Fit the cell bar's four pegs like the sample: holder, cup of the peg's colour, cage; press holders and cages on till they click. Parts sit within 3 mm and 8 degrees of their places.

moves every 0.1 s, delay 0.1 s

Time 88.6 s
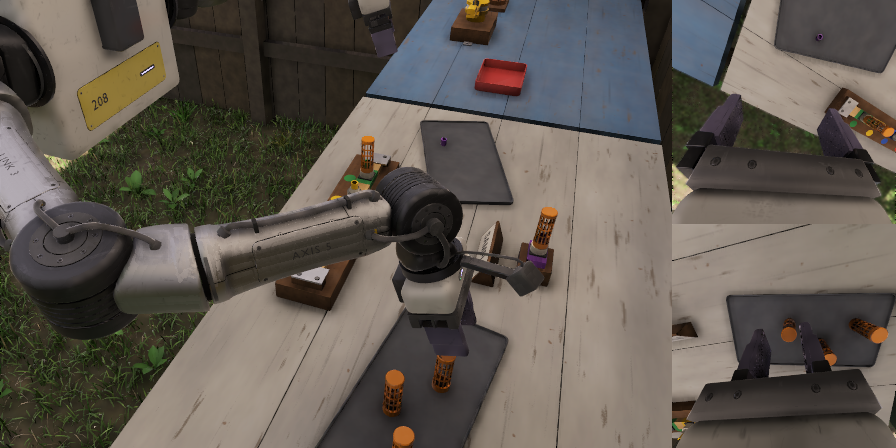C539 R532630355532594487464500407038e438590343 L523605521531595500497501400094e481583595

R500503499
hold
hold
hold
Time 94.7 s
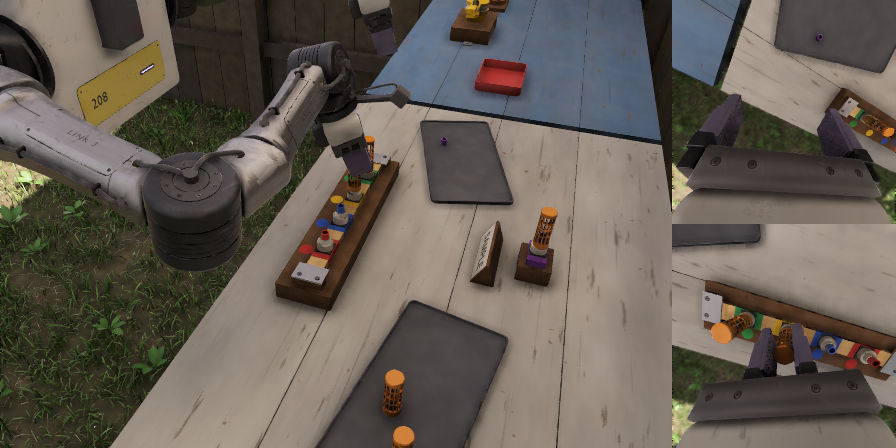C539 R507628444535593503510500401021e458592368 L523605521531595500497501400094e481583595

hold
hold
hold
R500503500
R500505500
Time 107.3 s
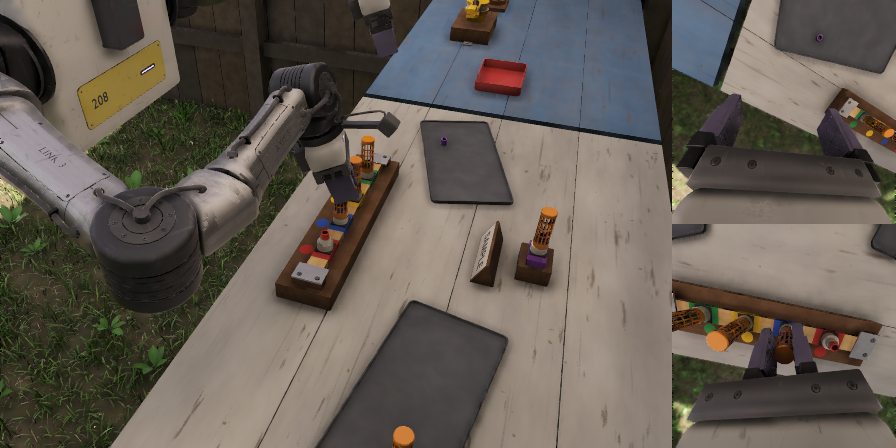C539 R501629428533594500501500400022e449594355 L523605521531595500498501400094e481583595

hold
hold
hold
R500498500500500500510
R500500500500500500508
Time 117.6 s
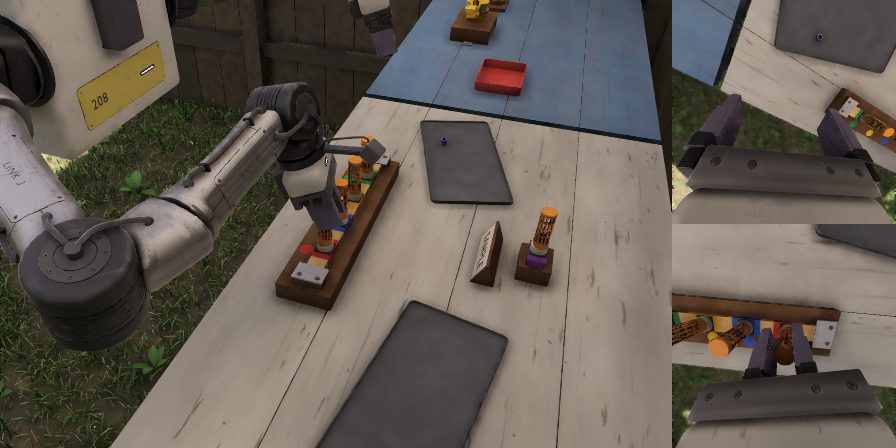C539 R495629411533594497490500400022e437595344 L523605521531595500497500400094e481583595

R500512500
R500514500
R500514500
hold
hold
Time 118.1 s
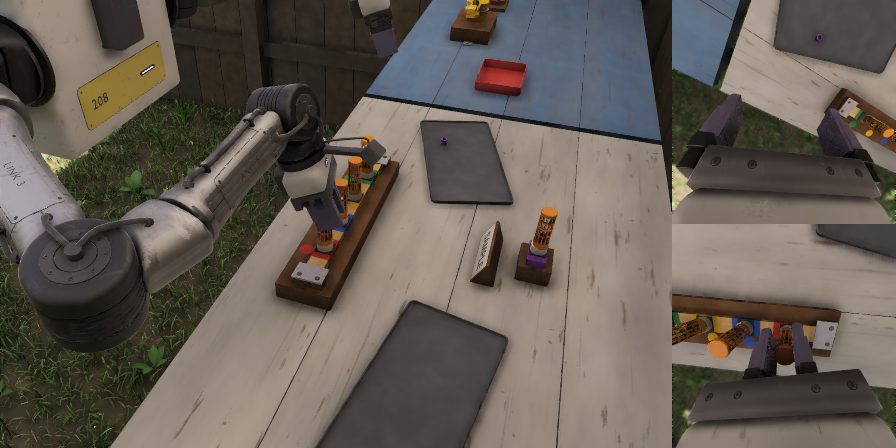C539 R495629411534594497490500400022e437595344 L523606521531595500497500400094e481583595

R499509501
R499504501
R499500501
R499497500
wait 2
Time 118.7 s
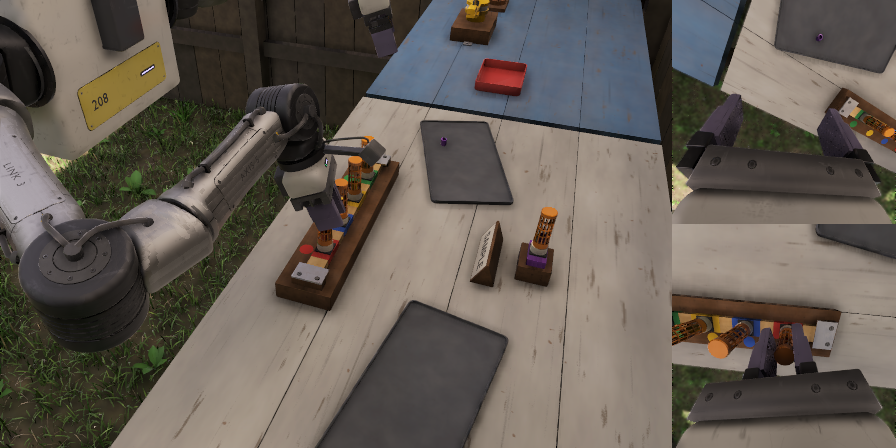C539 R495629411534594497490500400022e437595343 L523605521531595500498501400094e481583595

hold
R500498501500500501510
R500500501500500501508
hold
hold
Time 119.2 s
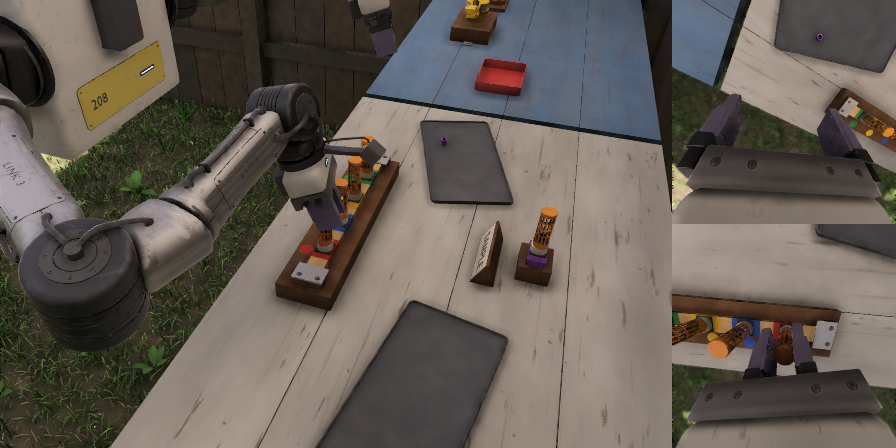C539 R495629411534594497490500400022e437595344 L522605521531595500497500400094e481583595

hold
hold
hold
hold
R500487500
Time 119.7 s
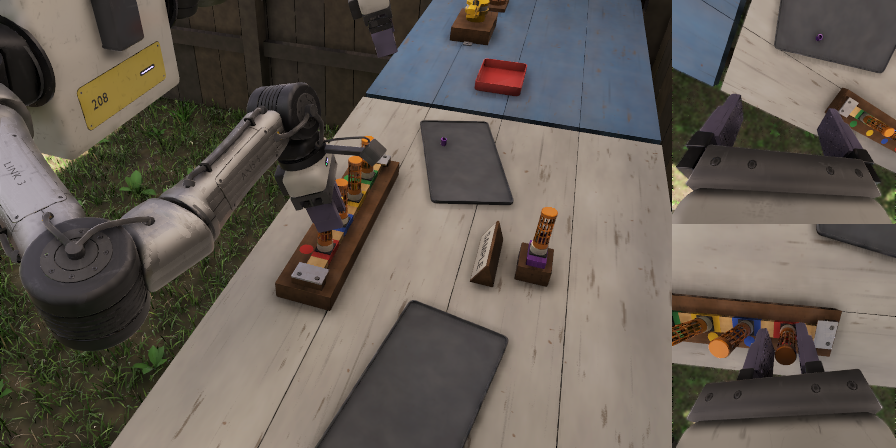C539 R495629411533594497490500400030e437595344 L523605521531595500497501400094e481583595

R499473500
R499459498
R497454494500501500500
R489458481500505500500
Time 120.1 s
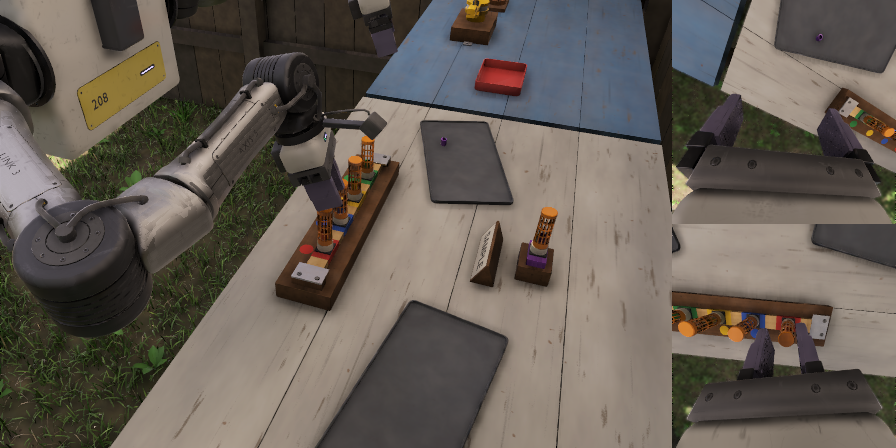C539 R495617411533594497490500400030e438589343 L523605521531595500497501400094e481583595

R479467467500510501540
R471479456500513501540
R469488452500513501540
R468496450500514501540
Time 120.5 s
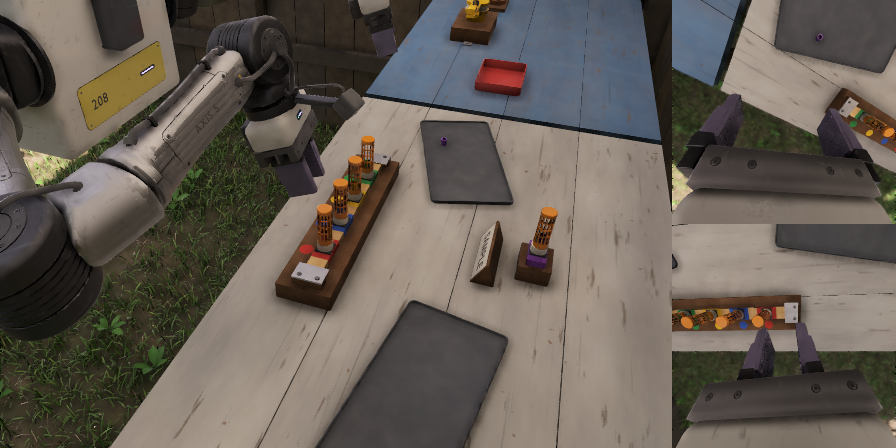C539 R486604396532594492476500403034e429581336 L523605521531595500497500400094e481583595

R469499451500514501540e448496475
R469502451500514501540e445496478
R468502451500514501537
R468503450500514501500
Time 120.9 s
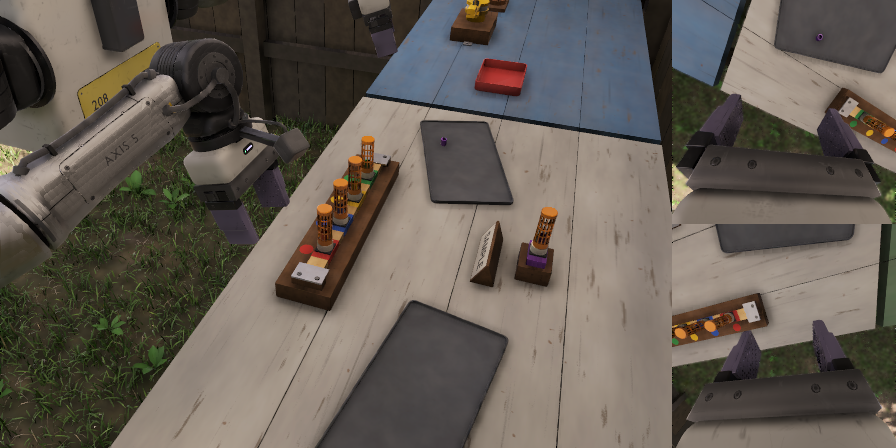C539 R473604375529595487457500410069e407580325 L523605521531595500497500400094e481583595

R469505452500514501500
R470503454500513500500
R473502458500512500500
R479502467500509501500
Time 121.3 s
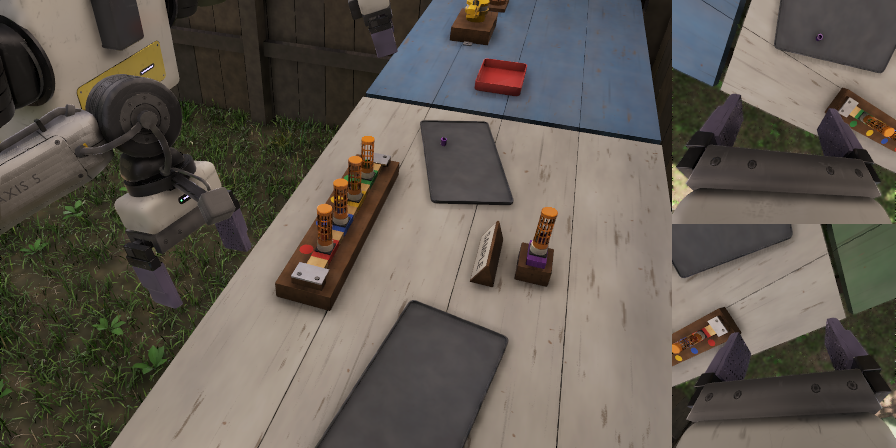C539 R460605356525595482440501420093e384579321 L522605521531595500497500400094e481583595

R485501477500506501500
R493500489500503500500
R498500496
hold
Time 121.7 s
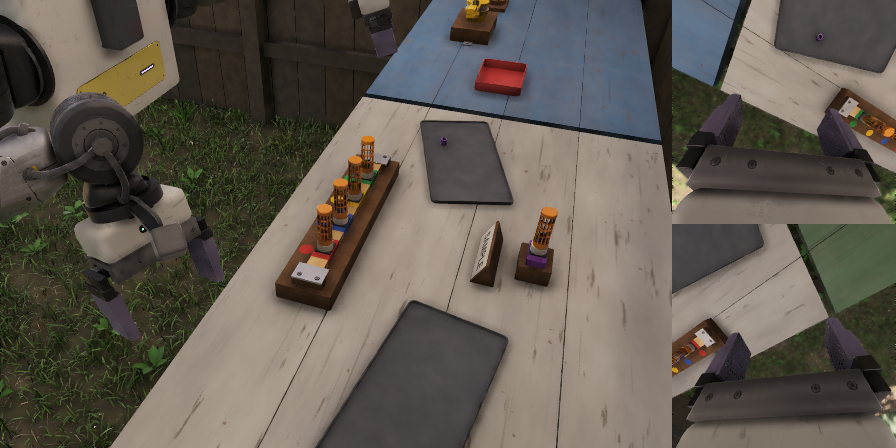C539 R454606347523595480434500425093e372578321 L522605521531595500497500400094e481583595

hold
hold
hold
hold
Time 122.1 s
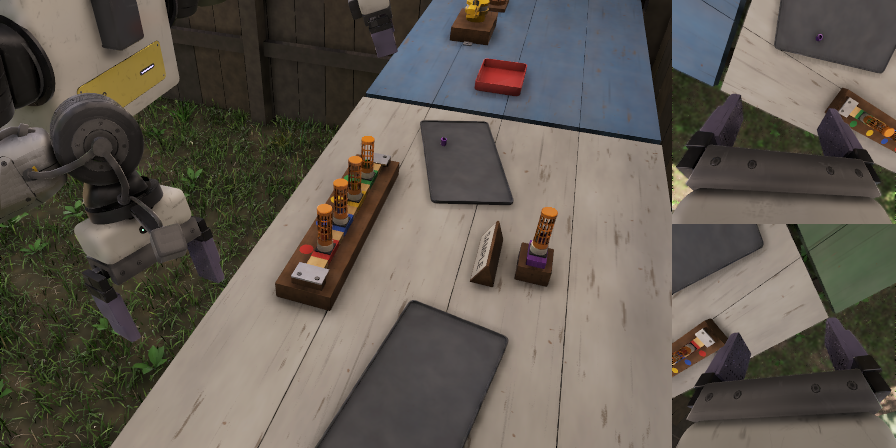C539 R454606347523595480434500425093e372578321 L523605521531595500497501400094e481583595

hold
hold
hold
hold
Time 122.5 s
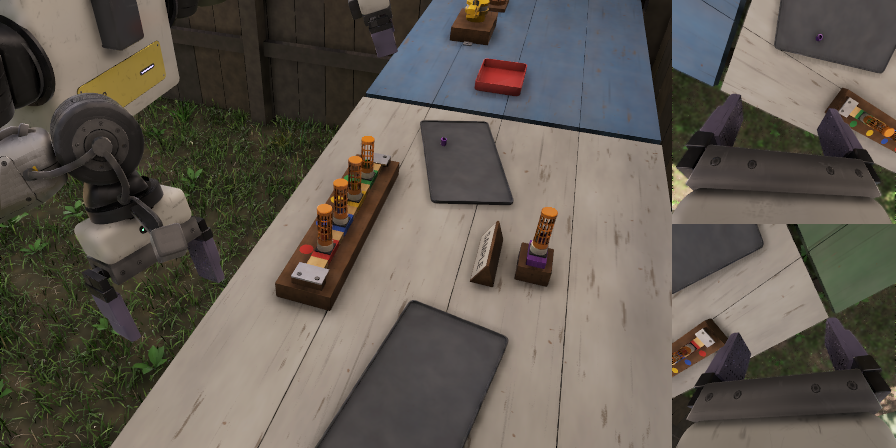C539 R454606347523595480434500425093e372578321 L523605521531595500497501400094e481583595

done
